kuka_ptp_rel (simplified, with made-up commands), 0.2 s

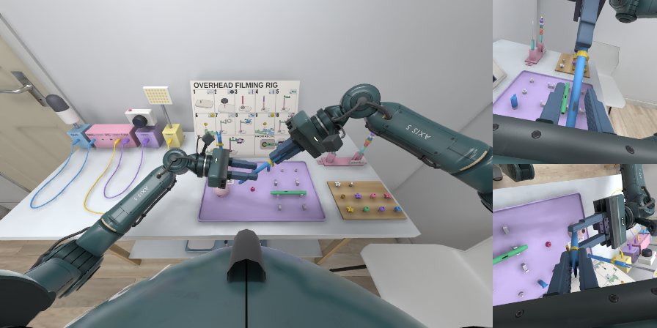R joints 68 50 -62 111 -74 69 -126, 427 -80 193, -2 70 -72, 1 72 70, 11. L joints 28 28 -36 104 -77 56 -60, 424 -19 139, 1 -98 -19, -100 -1 -1, 30. Torso joints 363. Base. Head 0 46. Camera 110 0 493, 70 0 -72, 0 -100 0

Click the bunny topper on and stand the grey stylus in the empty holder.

R: PTP_REL {A1 1.11, A2 -0.94, A3 -0.50, A4 -0.03, A5 -0.90, A6 0.69, A7 1.72}
R: GRIP(5.7)
L: PTP_REL {A1 -0.49, A2 2.84, A3 1.86, A4 0.97, A5 2.13, A6 1.63, A7 -0.50}
